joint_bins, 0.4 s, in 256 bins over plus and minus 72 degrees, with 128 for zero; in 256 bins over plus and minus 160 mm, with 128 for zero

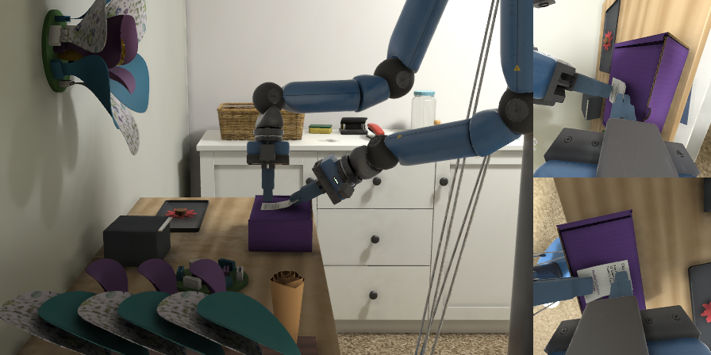R joints -17 16 74 14 -84 -69, 518 -25 875, 2 27 -96, 100 -8 0, 0. L joints -42 -12 87 -49 -27 -24, 453 -16 871, 81 -27 -52, -53 4 -85, 0. Torso joints 802. Base. Camera 560 1502 1253, -2 -98 -21, -100 3 0

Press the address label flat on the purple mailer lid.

127 129 122 127 132 128 0 129 128 128 129 128 127 36 128 128 128 128
